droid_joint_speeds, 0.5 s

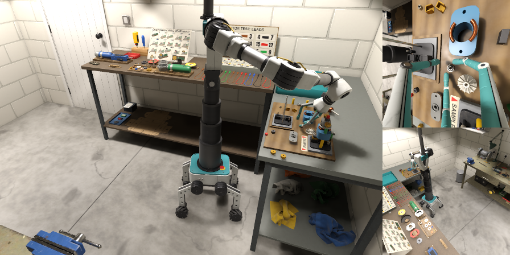R joints 71 42 -91 83 108 -77 81, 523 -168 883, -34 37 -87, 61 -62 -50, 39, tips 0 -26 200, 22 13 199, -22 13 200. Torso joints 478. Base. Camera 23 -1445 1658, -9 83 -54, 100 9 -2

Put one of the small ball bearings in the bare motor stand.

[0.00, -0.01, 0.00, -0.01, -0.01, -0.01, 0.00, 0.78, 0.000, 0.000, 0.000, 0.000, 0.000, 0.000, 0.000, 0.000, 0.000, 0.000, 0.000, -0.001, 0.002]
